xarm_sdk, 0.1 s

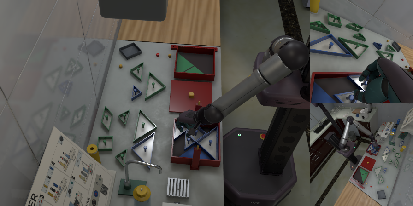R 454 293 105, 0 0 -100, 83 -57 0, 10, tips 15 29 125, 15 65 125, 6 43 72, -10 39 64, -22 39 57. Base. Camera 488 1201 1363, 7 -64 -76, -99 -10 0
arm.set_servo_cartesian([454.0, 292.5, 104.6, -179.9, 0.1, 55.6])
arm.set_gripper_position(89)
arm.move_thumb(14.6, 29.0, 124.6)
arm.move_index(15.1, 65.3, 125.2)
arm.move_middle(6.4, 42.8, 71.6)
arm.move_ring(-9.6, 39.1, 63.7)
arm.move_little(-21.9, 39.4, 56.6)
base.move(0.0, 0.0, 0.0)

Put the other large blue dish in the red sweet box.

arm.set_servo_cartesian([472.2, 297.9, 115.7, -180.2, -0.5, 68.6])
arm.set_gripper_position(90)
arm.move_thumb(14.8, 28.8, 124.6)
arm.move_index(15.0, 65.6, 126.0)
arm.move_middle(6.4, 43.5, 73.3)
arm.move_ring(-9.6, 40.1, 64.7)
arm.move_little(-20.9, 39.4, 58.6)
